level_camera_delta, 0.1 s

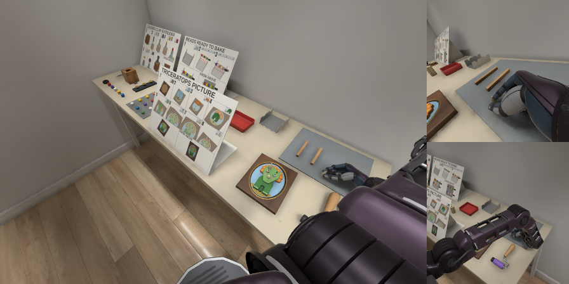R 425 527 325, -76 57 30, 37 0 93, 2, tips 13 27 105, 13 47 105, 6 37 60, -9 34 53, -18 33 48. Base. Camera 553, 0 74 68, 100 0 0

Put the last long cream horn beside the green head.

R500500500500500500498t500503499i500497499m500500499r500500499l500500500 B500500500
